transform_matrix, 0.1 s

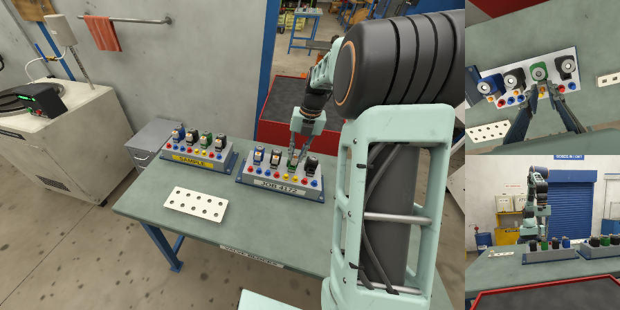R 549 76 156, -1 0 -100, 0 -100 0, 23. Base. Head 17 44. Camera -1 159 640, 69 21 -69, 29 -96 0
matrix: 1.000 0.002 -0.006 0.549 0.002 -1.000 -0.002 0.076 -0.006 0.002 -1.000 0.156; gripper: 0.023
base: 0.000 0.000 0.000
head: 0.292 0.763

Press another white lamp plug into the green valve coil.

matrix: 1.000 0.001 -0.006 0.549 0.001 -1.000 -0.002 0.076 -0.006 0.002 -1.000 0.155; gripper: 0.013
